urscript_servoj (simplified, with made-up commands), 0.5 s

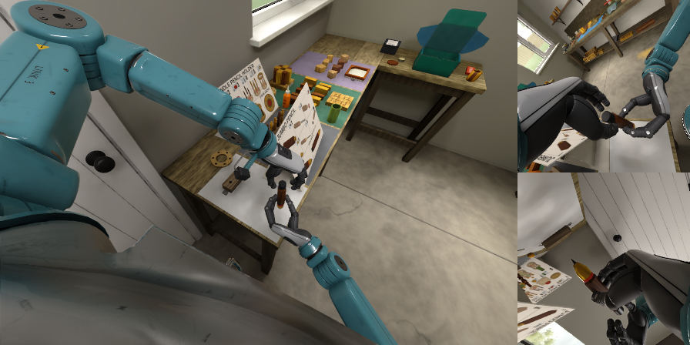R joints 4 12 -47 88 142 -28 128, 378 88 170, 86 47 22, -47 88 -2, 17, tips 15 28 124, 24 60 125, 6 61 125. L joints 104 44 -120 124 66 -34 31, 383 87 245, -1 1 -100, -48 88 1, 38, tips 15 -20 124, 24 -73 125, 6 -73 125. Torso joints 419. Base. Head 25 53. Camera 102 31 668, 54 25 -80, 42 -91 0
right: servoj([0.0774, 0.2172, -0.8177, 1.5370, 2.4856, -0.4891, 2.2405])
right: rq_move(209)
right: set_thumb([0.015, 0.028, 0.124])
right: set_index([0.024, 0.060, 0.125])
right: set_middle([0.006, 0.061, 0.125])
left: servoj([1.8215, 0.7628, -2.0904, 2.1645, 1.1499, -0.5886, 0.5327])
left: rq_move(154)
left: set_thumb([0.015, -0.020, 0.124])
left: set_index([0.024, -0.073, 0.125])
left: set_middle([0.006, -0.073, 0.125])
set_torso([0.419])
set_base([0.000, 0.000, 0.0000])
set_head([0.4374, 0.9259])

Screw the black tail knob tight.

right: servoj([0.0772, 0.2169, -0.8172, 1.5368, 2.4861, -0.4902, 2.2399])
right: rq_move(248)
right: set_thumb([0.017, 0.049, 0.118])
right: set_index([0.022, 0.051, 0.122])
right: set_middle([0.006, 0.054, 0.122])
left: servoj([1.5927, 0.6109, -1.8485, 2.3163, 0.6972, -1.4247, 1.7045])
left: rq_move(155)
set_head([0.4356, 0.9255])
